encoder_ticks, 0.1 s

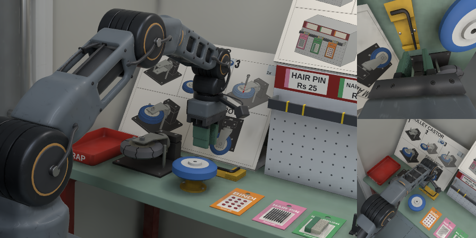R joints -3 55 56 0 68 -87, 664 35 898, 1 0 -100, -100 -1 -1, 27. Torso joints 460. Camera -504 -614 1342, 81 51 -28, 54 -84 6
2010,2674,2687,2047,2825,1057,27,460

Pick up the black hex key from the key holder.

2011,2675,2689,2047,2820,1058,27,460
